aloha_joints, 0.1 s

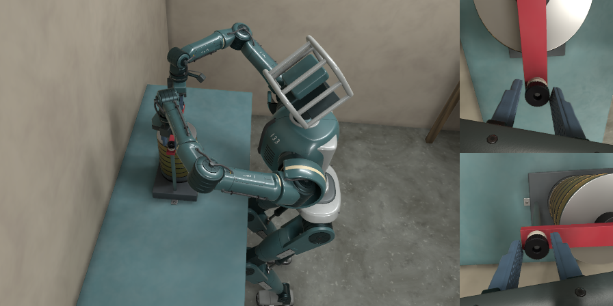R joints 123 38 -107 90 -65 94 39, 477 -189 312, 0 0 -100, -17 98 0, 36. L joints 112 16 -92 79 110 -97 -42, 478 34 311, 0 0 -100, -96 28 0, 36. Torso joints 324. Base. Camera 265 1007 1353, 0 -67 -74, -100 -6 5
[1.959, 0.273, -1.614, 1.379, 1.924, -1.699, -0.730, 0.33, 2.143, 0.662, -1.875, 1.579, -1.128, 1.634, 0.687, 0.33, 0.324, 0.000, 0.000, 0.000]

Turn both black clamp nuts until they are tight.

[1.984, 0.268, -1.653, 1.376, 1.954, -1.677, -0.246, 0.33, 2.095, 0.672, -1.804, 1.580, -1.166, 1.671, 0.211, 0.33, 0.324, 0.000, 0.000, 0.000]
